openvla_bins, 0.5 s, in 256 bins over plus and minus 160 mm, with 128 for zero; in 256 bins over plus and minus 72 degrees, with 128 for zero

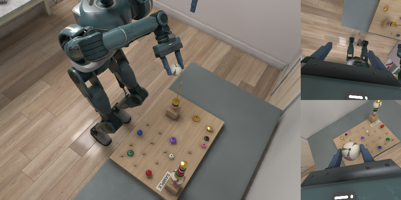R 104 -128 1058, 35 89 29, -81 44 -38, 54. L 216 -427 1118, -7 57 82, -57 65 -50, 110. Base. Camera 1118, 7 -57 -82

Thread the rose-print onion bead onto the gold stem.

138 140 121 128 128 128 120 128 128 128 128 128 128 255 128 128 128
